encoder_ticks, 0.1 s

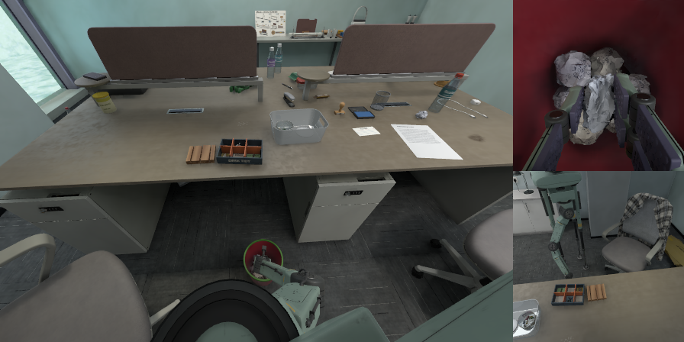R joints 80 39 -135 58 10 -29 -96, 562 -196 200, 32 -19 -93, -51 -86 0, 28. Torso joints 604. Base. Camera 231 -29 1335, 65 -25 -72, -36 -93 0
2959,2494,511,2705,2157,1720,956,28,604,0,0,2048

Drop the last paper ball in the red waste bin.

2916,2455,544,2613,2146,1766,959,27,604,0,0,2048
